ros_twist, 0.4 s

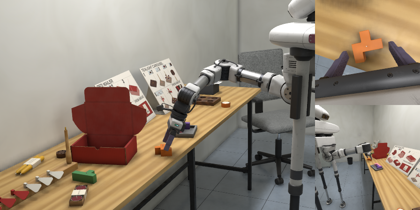R 517 514 45, 25 34 -91, 81 -59 0, 93. Base. Camera -802 1535 639, 78 -58 -25, -61 -79 -5

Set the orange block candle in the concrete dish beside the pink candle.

twist: {linear: {x: 0.008, y: 0.009, z: -0.026}, angular: {x: 0.00, y: 0.00, z: 0.00}}
gripper: {position: 0.065}
cmd_vel: {linear: {x: 0.000, y: 0.000}, angular: {z: 0.000}}
